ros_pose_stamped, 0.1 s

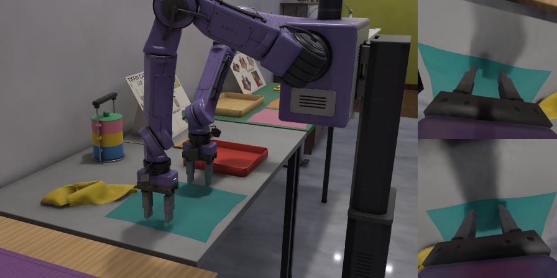R 389 67 29, 0 0 -100, -100 0 0, 49. L 390 321 28, 0 0 -100, 100 0 0, 50. Base. Camera -154 1262 577, 38 -88 -30, -92 -40 1
right_pose: {position: {x: 0.3893, y: 0.0673, z: 0.0292}, orientation: {x: -0.706, y: 0.708, z: 0.000, w: 0.001}}
right_gripper: {position: 0.0489}
left_pose: {position: {x: 0.3899, y: 0.3212, z: 0.0284}, orientation: {x: -0.708, y: -0.706, z: 0.001, w: 0.001}}
left_gripper: {position: 0.0501}
base: {forward: 0.0000, left: 0.0000, turn_left: 0.000}

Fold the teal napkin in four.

right_pose: {position: {x: 0.3890, y: 0.0670, z: 0.0180}, orientation: {x: -0.706, y: 0.708, z: -0.001, w: 0.002}}
left_pose: {position: {x: 0.3884, y: 0.3215, z: 0.0175}, orientation: {x: -0.708, y: -0.706, z: 0.000, w: 0.000}}
base: {forward: 0.0002, left: 0.0000, turn_left: 0.000}
